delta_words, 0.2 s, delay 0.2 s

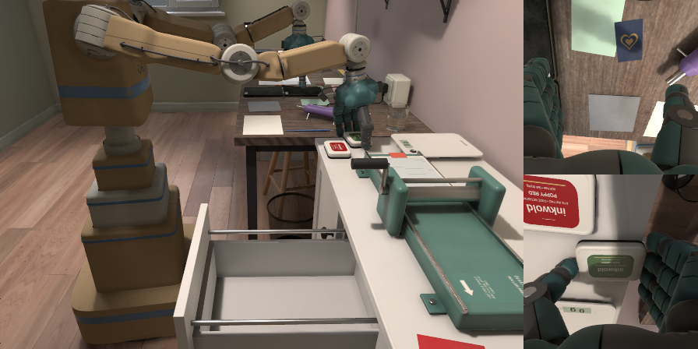R 303 432 1075, 17 98 2, -11 0 99, 94, tips 0 -62 180, 43 58 184, 14 58 184, -14 58 184, -43 58 184. L 152 377 1594, 0 100 0, 15 0 -99, 156, tips 0 97 180, 43 -93 183, 14 -93 183, -14 -93 183, -43 -93 183. Camera 1260, 0 47 88, 100 0 0

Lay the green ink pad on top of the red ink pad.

R away 2 close 18t500522499i500488500m500488500r500488500l500488500 L right 0
